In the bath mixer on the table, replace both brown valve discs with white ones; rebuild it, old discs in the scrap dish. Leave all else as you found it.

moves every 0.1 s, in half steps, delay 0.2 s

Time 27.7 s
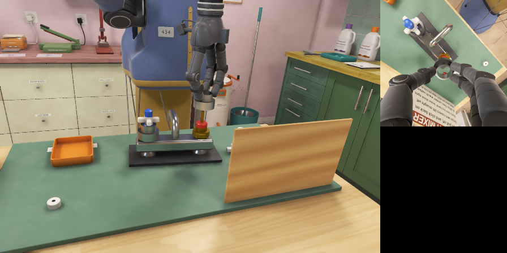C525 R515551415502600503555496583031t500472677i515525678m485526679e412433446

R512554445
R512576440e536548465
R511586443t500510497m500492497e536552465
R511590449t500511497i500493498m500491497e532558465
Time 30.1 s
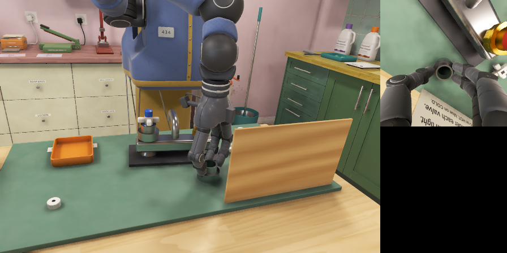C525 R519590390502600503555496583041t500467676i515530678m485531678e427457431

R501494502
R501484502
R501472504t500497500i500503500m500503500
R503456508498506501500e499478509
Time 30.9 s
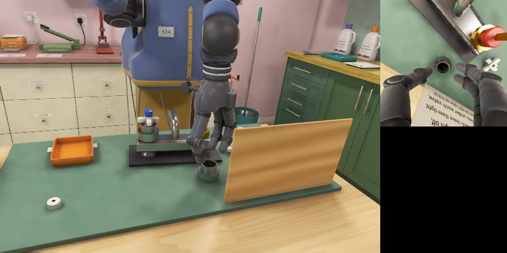C525 R519578392503600502566497575051t500462676i515536678m485536678e423452434

R499464526501564502500e484500502
R498466530501564502500
R498464530499564503500
R496466531501566502500
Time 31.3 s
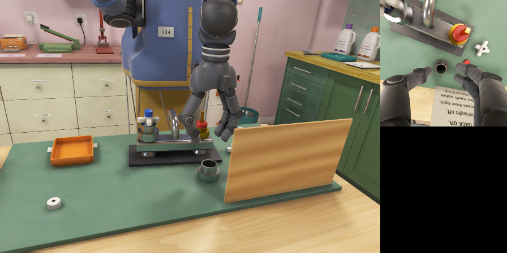C525 R518572396503600501590497543052t500462676i515536678m485536678e420451434

R496468531501566502500e485502501
R497472533501564502500e488500502
R500472534500564500500e493482509
R496474536501564502500e495470515
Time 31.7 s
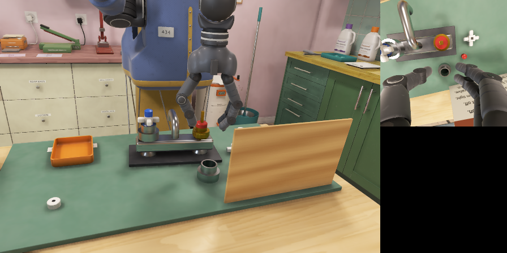C525 R517565403502600500599498490052t500462676i515537678m485536678e415451435

R495474538501564502500e493480511
R496484542501564502500e489504500
R495492540501566502500e491494505
R496506536503566501500e498486507
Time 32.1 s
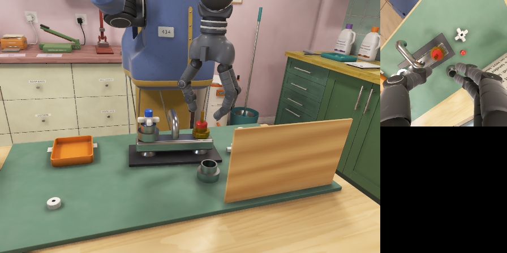C525 R516560410501600499587499450052t500462676i515537678m485536678e414446437

R499518532502564499500e497504499
R500534523500558500500e496528484
R497544516501548502500e499540479
R499536509502530499500e500534483
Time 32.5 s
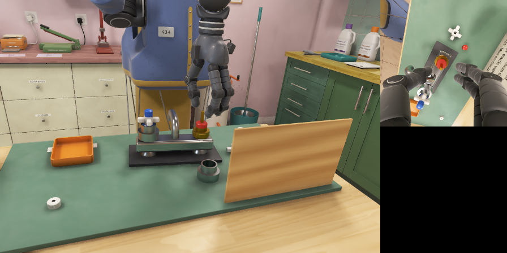C525 R515563416500600499554499416052t500462676i515537678m485536678e413445438

R502528506
R501512504500502500500
R501502504
hold
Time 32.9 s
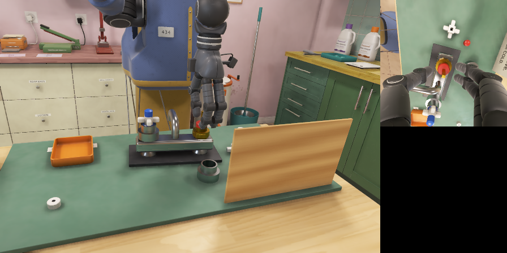C525 R515571418500600500537500407052t500462676i515537678m485536678e413451435

hold
hold
R503506501
R503516501
R503526501
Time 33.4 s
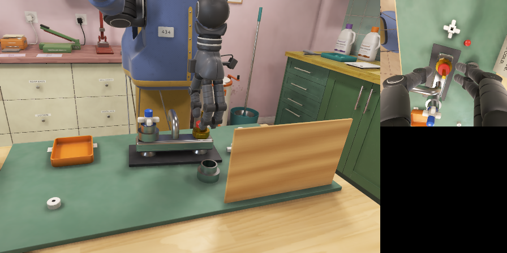C525 R515571418500600500538500407052t500462676i515537678m485536678e413451435

R501530502
R501526504
R501518504
hold
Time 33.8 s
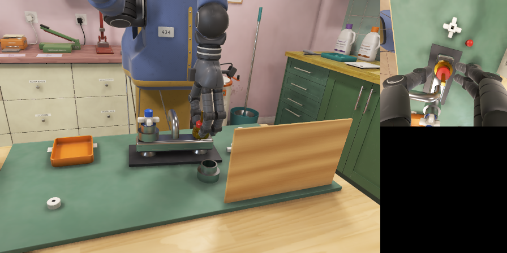C525 R515577417500600500538500407052t500462676i515537678m485536678e414455433

R501500502
Rt500504500i500496500m500496500
Ri500495500m500495500
Rt500504500m500495500
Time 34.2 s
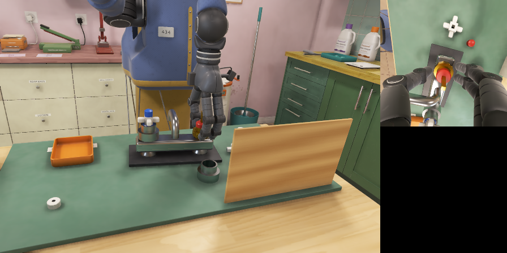C525 R515579417500600500538500407052t500462676i515536678m485536678e414456432

Rt500504500i500495500m500495500
Rt500504500i500495500m500495500
Rt500499500i500495500m500495500
Rt500501500i500501500m500499500
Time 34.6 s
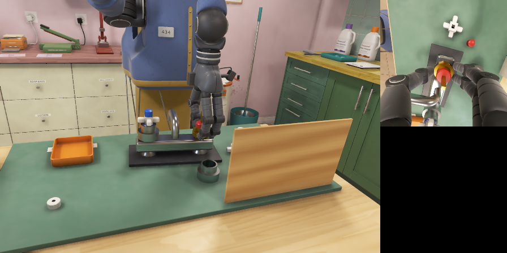C525 R515579417500600500538500407041t500467676i515530678m485530678e414456432

Rt500508498i500496499m500495498
Rt500516496i500490497m500489497
Rt500521493i500485495m500485495
R501498504500494500500i500486496
R503498501500460500500i500485496m500484495e504488505
R503498501500422500500t500519494
